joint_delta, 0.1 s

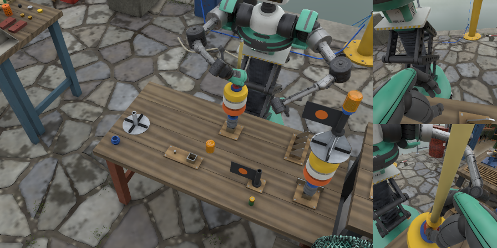R joints 99 15 -74 62 127 -105 -47, 462 -3 383, -42 -18 -89, -41 91 0, 20, tips 15 29 124, 24 63 125, 6 64 125, -9 40 59, -21 40 54. L joints 97 49 -106 95 116 -104 -96, 370 256 186, -22 41 -89, 87 49 1, 18, tips 15 -30 124, 23 -63 125, 6 -64 125, -10 -40 66, -21 -39 60. Torso joints 190. Base. Camera 1692 352 1523, -58 -30 -76, -44 90 -2

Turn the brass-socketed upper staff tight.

R482579515602489603619485t500511497i499494499m500494498r500501499l500501498 L500499500500500500501501t500500500i500500500m500500500r500500500l500500500 B500500500
